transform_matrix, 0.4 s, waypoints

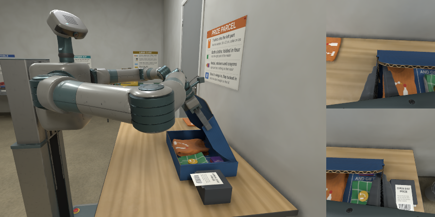R 684 -188 1020, 58 0 -81, -9 -99 -6, 3. L 681 193 1018, 57 1 -82, 17 -98 10, 13. Base. Camera 386 -908 1302, 13 96 -26, 99 -13 1
right matrix: 0.807 -0.087 0.583 0.684 -0.105 -0.995 -0.004 -0.188 0.581 -0.058 -0.812 1.020; gripper: 0.003
left matrix: 0.802 0.165 0.574 0.681 0.192 -0.981 0.014 0.193 0.566 0.099 -0.818 1.018; gripper: 0.013
base: 0.000 0.000 0.000

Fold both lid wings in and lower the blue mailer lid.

right matrix: 0.816 -0.086 0.572 0.683 -0.104 -0.995 -0.002 -0.187 0.569 -0.058 -0.820 1.018; gripper: 0.005
left matrix: 0.802 0.167 0.573 0.682 0.195 -0.981 0.013 0.194 0.565 0.101 -0.819 1.018
